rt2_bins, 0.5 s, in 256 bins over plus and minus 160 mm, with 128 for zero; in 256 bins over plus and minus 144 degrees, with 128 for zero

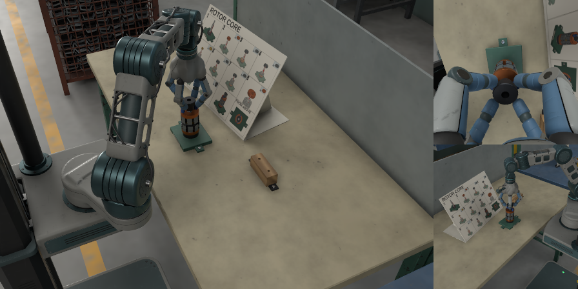R 416 171 150, 0 0 -100, 63 -77 0, 41, tips 0 -30 155, 31 0 156, 0 30 156, -30 0 156. Base. Camera -5 -918 1024, 32 67 -67, 90 -43 0

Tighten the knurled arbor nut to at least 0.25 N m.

0 128 128 128 128 128 182 175 128 126 129 129 128 128 128 129 129 127 128 129 128 128 128
